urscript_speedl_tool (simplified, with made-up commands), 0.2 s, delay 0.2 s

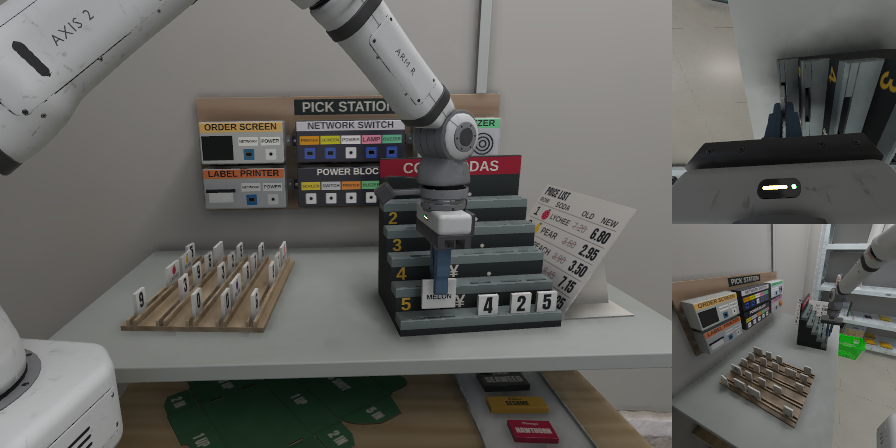R 154 258 642, 0 100 -1, -10 1 99, 4. Camera 337, 0 24 97, 100 1 0

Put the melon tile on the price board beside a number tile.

speedl(in_tool([-0.001, 0.001, 0.019, -0.03, -0.03, 0.00]), a=5)
rq_move(255)
